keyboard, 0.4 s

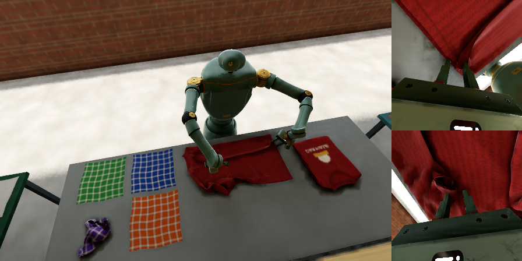R 49 1122 595, -8 93 36, 14 36 -92, 30. L 513 1126 764, -34 91 25, -74 -42 52, 30. Base. Camera 1955, -3 78 62, 100 4 0

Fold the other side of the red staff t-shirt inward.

R> r14 s39 k9 l1 L> d27 r14 s32 k2 e1 l2
